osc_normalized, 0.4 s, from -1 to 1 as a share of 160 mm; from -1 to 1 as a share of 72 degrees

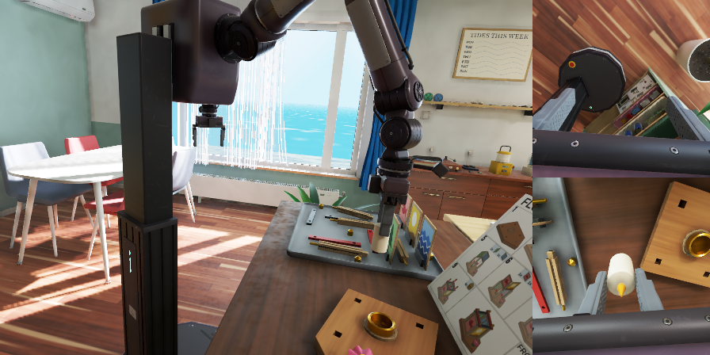R 120 -618 167, 0 1 -100, -88 -48 0, 32. L 301 236 218, 0 0 -100, 94 -35 0, 110. Base. Camera -531 -825 422, 74 63 -25, 66 -75 7

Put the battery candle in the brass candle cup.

[-0.571, -0.279, -0.194, 0.000, 0.000, 0.000, 0.59, 0.000, 0.000, 0.000, 0.000, 0.000, 0.000, -1.00, 0.000, 0.000, 0.000]
